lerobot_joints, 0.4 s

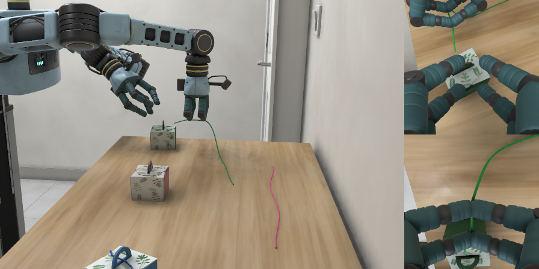R joints 101 15 -111 58 -71 81 -50, 588 -104 921, 0 0 -100, 0 -100 0, 0, tips 19 -4 107, 19 5 107, -19 5 108, -19 -5 108. L joints 62 10 -78 116 -164 94 -20, 455 -98 963, 74 -27 -62, -34 -94 0, 14, tips 19 15 131, 19 -15 131, -19 -15 131, -19 15 131. Torso joints 654. Base. Camera 745 -1307 1237, -11 96 -27, 99 12 1
{"right_j1.pos": 100.9, "right_j2.pos": 14.5, "right_j3.pos": -110.8, "right_j4.pos": 58.4, "right_j5.pos": -71.3, "right_j6.pos": 80.5, "right_j7.pos": -49.7, "right_grip.pos": 0, "right_thumb_x.pos": 18.6, "right_thumb_y.pos": -4.4, "right_thumb_z.pos": 106.8, "right_index_x.pos": 18.6, "right_index_y.pos": 5.1, "right_index_z.pos": 107.4, "right_middle_x.pos": -18.6, "right_middle_y.pos": 4.5, "right_middle_z.pos": 107.5, "right_ring_x.pos": -18.6, "right_ring_y.pos": -5.0, "right_ring_z.pos": 107.5, "left_j1.pos": 61.7, "left_j2.pos": 9.6, "left_j3.pos": -77.7, "left_j4.pos": 116.5, "left_j5.pos": -163.9, "left_j6.pos": 93.5, "left_j7.pos": -20.4, "left_grip.pos": 12, "left_thumb_x.pos": 19.0, "left_thumb_y.pos": 15.3, "left_thumb_z.pos": 130.9, "left_index_x.pos": 18.6, "left_index_y.pos": -14.8, "left_index_z.pos": 131.1, "left_middle_x.pos": -18.6, "left_middle_y.pos": -15.0, "left_middle_z.pos": 130.8, "left_ring_x.pos": -18.6, "left_ring_y.pos": 14.8, "left_ring_z.pos": 130.8, "t1.pos": 654.4, "forward.pos": 0.0, "left.pos": 0.0, "turn_left.pos": 0.0}

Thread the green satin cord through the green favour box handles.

{"right_j1.pos": 100.8, "right_j2.pos": 15.3, "right_j3.pos": -110.5, "right_j4.pos": 62.1, "right_j5.pos": -71.3, "right_j6.pos": 81.0, "right_j7.pos": -53.9, "right_grip.pos": 0, "right_thumb_x.pos": 18.8, "right_thumb_y.pos": 8.1, "right_thumb_z.pos": 95.5, "right_index_x.pos": 18.6, "right_index_y.pos": -13.6, "right_index_z.pos": 87.9, "right_middle_x.pos": -18.6, "right_middle_y.pos": -14.3, "right_middle_z.pos": 88.4, "right_ring_x.pos": -18.6, "right_ring_y.pos": 13.9, "right_ring_z.pos": 88.4, "left_j1.pos": 62.7, "left_j2.pos": 9.1, "left_j3.pos": -79.6, "left_j4.pos": 115.0, "left_j5.pos": -164.1, "left_j6.pos": 93.8, "left_j7.pos": -17.4, "left_grip.pos": 12, "left_thumb_x.pos": 18.9, "left_thumb_y.pos": 15.1, "left_thumb_z.pos": 130.5, "left_index_x.pos": 18.6, "left_index_y.pos": -15.1, "left_index_z.pos": 130.8, "left_middle_x.pos": -18.6, "left_middle_y.pos": -15.0, "left_middle_z.pos": 130.7, "left_ring_x.pos": -18.6, "left_ring_y.pos": 15.2, "left_ring_z.pos": 131.3, "t1.pos": 654.5, "forward.pos": 0.0, "left.pos": -0.1, "turn_left.pos": 0.0}
